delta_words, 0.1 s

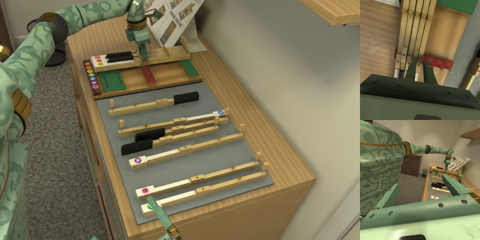R -41 573 318, -52 7 85, 78 -38 50, 110. L -66 725 1104, 18 98 7, 37 0 -93, 18. Base. Camera 814, 7 69 72, 99 -10 0

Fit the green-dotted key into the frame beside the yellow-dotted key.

R right 0 L right 7 up 25 near 18 tipright 1 open 6 B500500500
